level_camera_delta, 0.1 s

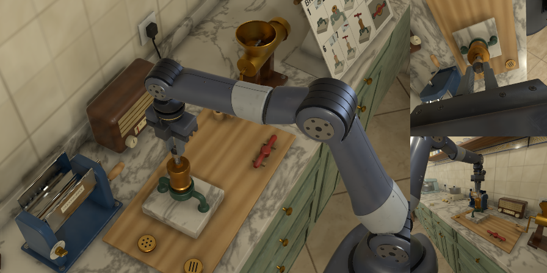R -123 1033 831, 0 100 0, 85 0 -53, 20. Base. Camera 1296, -4 77 64, 100 5 0

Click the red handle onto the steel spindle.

R500493500 B500500500
